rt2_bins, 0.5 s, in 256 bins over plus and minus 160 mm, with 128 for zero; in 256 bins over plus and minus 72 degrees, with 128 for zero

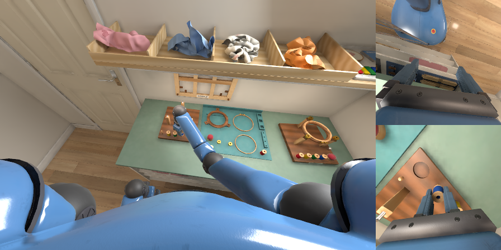R 534 44 908, 0 0 -100, -78 62 0, 27. L 161 212 877, 0 0 -100, 0 100 0, 94. Base. Camera 100 0 1665, 55 0 -84, 0 -100 0

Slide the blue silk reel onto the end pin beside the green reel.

0 128 128 118 128 128 128 208 128 128 128 128 128 128 0 128 128 128
